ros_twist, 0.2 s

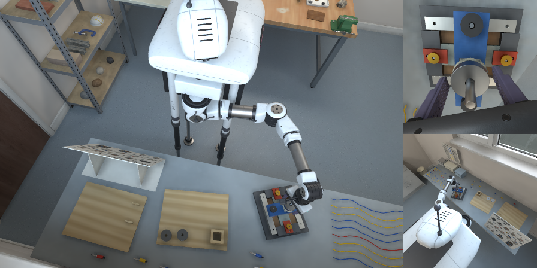R 540 514 162, 0 -1 -100, -78 -62 0, 66. Base. Camera 888 140 1284, -48 -8 -87, -22 98 3

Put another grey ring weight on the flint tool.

twist: {linear: {x: 0.001, y: -0.002, z: 0.017}, angular: {x: 0.00, y: 0.00, z: 0.00}}
gripper: {position: 0.066}
cmd_vel: {linear: {x: 0.000, y: 0.000}, angular: {z: 0.00}}
